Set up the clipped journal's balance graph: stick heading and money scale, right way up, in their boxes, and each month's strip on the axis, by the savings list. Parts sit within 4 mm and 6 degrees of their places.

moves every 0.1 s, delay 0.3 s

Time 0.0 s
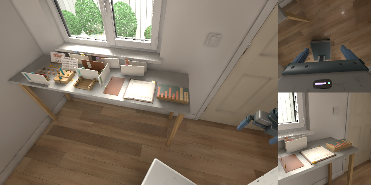C548 R629638310500600500584500446110e574526265

hold
B503500504
B511500513
B523501527
R500501502 B535501542
B544502553
B552503561
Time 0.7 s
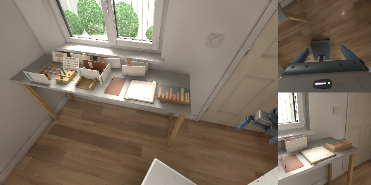C548 R629638310500600500584500446110e574526265

R499500501 B558504568
B562504572
B564504574
B563505574
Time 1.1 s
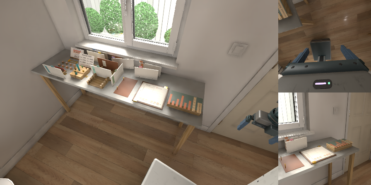C548 R628638310500600500584500446110e574526262

B561505572
B557504566
B551503556
B542503548
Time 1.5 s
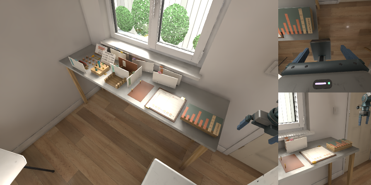C548 R628638310500600500584500446110e573526262

R500499499 B532502538
B522501524
B511501509
R501500498
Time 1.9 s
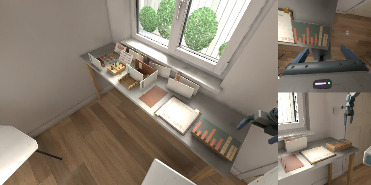C548 R628638310500600500584500446110e574526265

hold
hold
hold
hold
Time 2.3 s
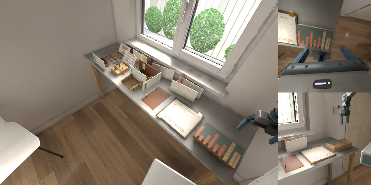C548 R628638310500600500584500446110e574526265

hold
hold
hold
hold
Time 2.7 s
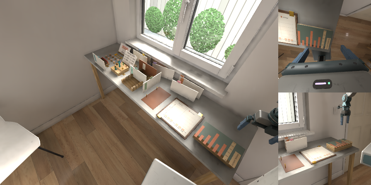C548 R629638310500600500584500446110e574526265

R496512492500503500460 B500500500
R492525485500506500460
R489533479500508500460
R488537476500509500460
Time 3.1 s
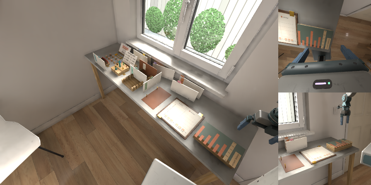C548 R629638310500600500584500446110e574526265

R487540475500509500461
R487540476500509500500
R488539476500509500500
R489537478500508500500
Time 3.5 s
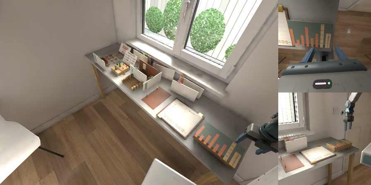C548 R623654300500600500577500436070e577527267

R491532483500506500500
R494526489500504500500
R497521495
R499517499
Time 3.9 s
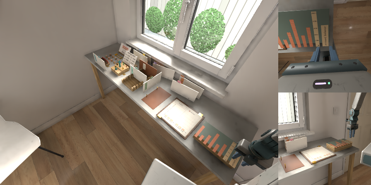C548 R618670291500600500568500427031e584532271

R500510500
hold
hold
hold
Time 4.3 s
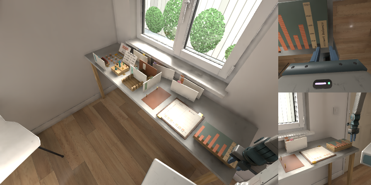C548 R617678288500600500567500425031e591536275

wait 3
R500502501
R500505501
R500506501
R500506500
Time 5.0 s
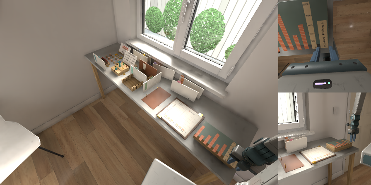C548 R617679288500600500567500425031e592537275

R500507500
R500508500
R500506500
hold
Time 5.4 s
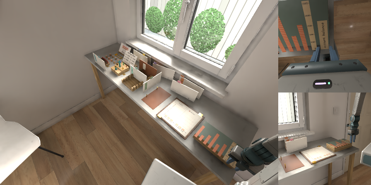C548 R617681289500600500567500425031e594539276

hold
hold
R500500500501500500494
hold
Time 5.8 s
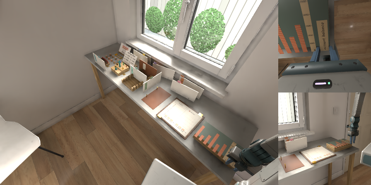C548 R617684289500600500567500425031e596540277

hold
hold
R500499500
R500498500
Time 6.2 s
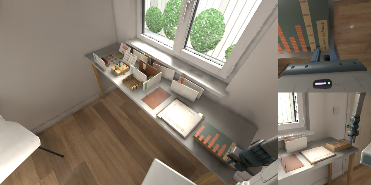C548 R617684289500600501567500425027e597540277

R500497500
hold
R500499500
R500499500
R500497500
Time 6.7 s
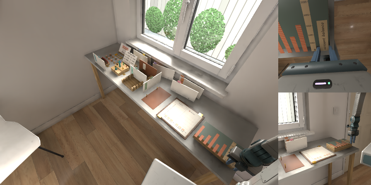C548 R617683289500600501567501425027e596540276

R500493500
R498490506500503500500
R495487516500507500500
R491489527499511500500
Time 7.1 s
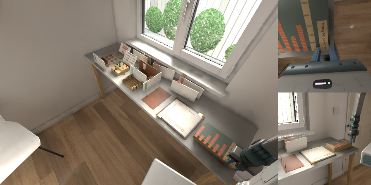C548 R617682289500600501567501425027e595539276

R487494535499516500500
R486499540500518500500
R485500542500518500500
R486500542500518501500
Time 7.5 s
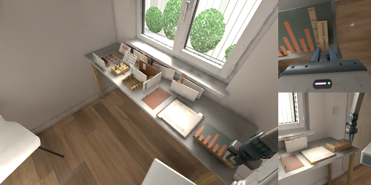C548 R615677295500600500559500419027e588537279

R486500542500518501500
R486500541500518500500
R485500541501518500500
R485500541501518500500
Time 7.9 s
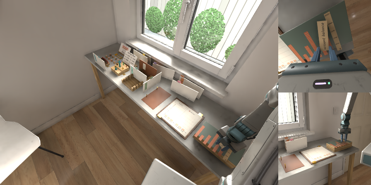C548 R609677313500600500535500406027e579539290

R486500541500518500500
R485500541500518501500
R485501541500519501500
R485501540501519500500
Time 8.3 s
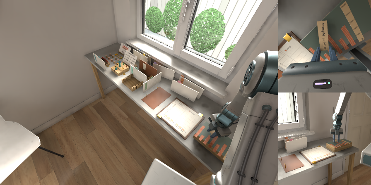C548 R604677329499600500512500401027e569543300

R484502540501518500500
R483502539500518500500
R484503539500518501500
R482505538501518501500
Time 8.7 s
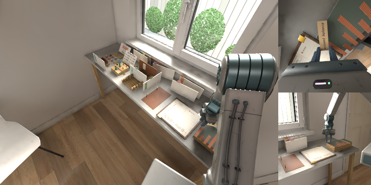C548 R597677349499600500480500402027e560550309

R481506537501518500500
R480507536500518500500
R479508536500518500500
R480509535501517500500
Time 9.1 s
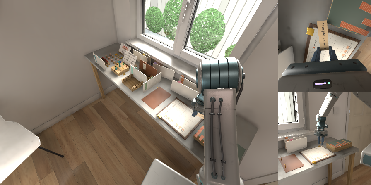C548 R589679366498600501454500411027e552558316

R480509535501515500500
R482509534501510501500
R486508530501505501500
R489507526500502500500
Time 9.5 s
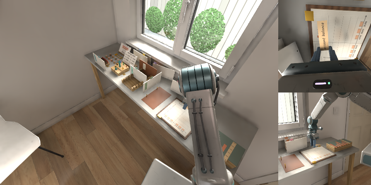C548 R581682382499600501432500426027e544568323

R489506525
R492505519
R497502509
hold
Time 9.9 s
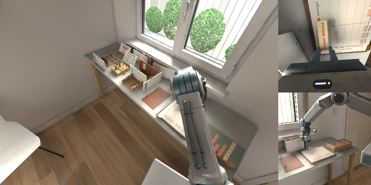C548 R575685394498600502425500434027e541579328

hold
hold
hold
R501505501
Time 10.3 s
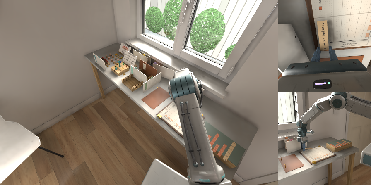C548 R572687400499600502425500434027e541584330

R502511502501501500500
R502511501
R501508500
R500504500
hold
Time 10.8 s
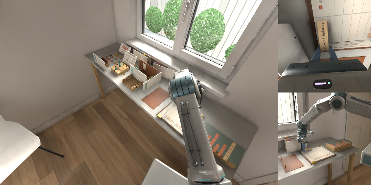C548 R572688401499600502425500434027e542586331

hold
hold
hold
R500500500500500500504
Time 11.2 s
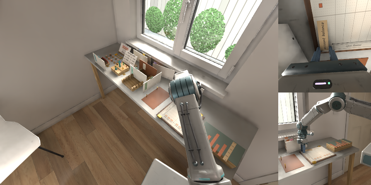C548 R572691401499600503425501434027e542587331

hold
hold
hold
hold
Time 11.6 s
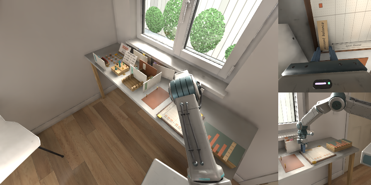C548 R572691401499600503425501434032e542587331

R501497499498500499500
R502495495497500499500
R506496480497500501500e497489496
R509498466497500502500
R508501472498500502500
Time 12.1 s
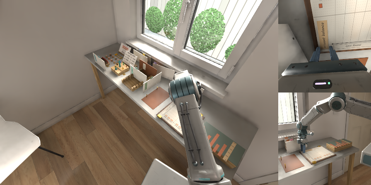C548 R573691401499600502425500434031e542587331

R503504487
R501507496
R500507499
R500506499
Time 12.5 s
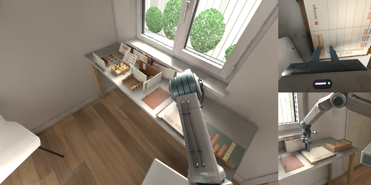C548 R575690391497600498425497434031e541581329

hold
hold
R500500499
R501494497499499501500
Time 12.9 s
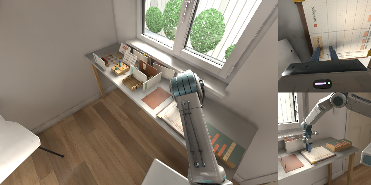C548 R576692390497600498425497434031e542581329

R505485488499494501500
R509479478500489500500
R512478469500485500500
R514481464500483500500
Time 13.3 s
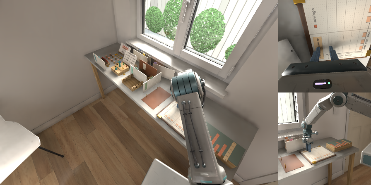C548 R576690388497600497426496433031e542580328

R515487463500482500500
R515492463500482499500
R514495463500482499500
R515495462501482500500
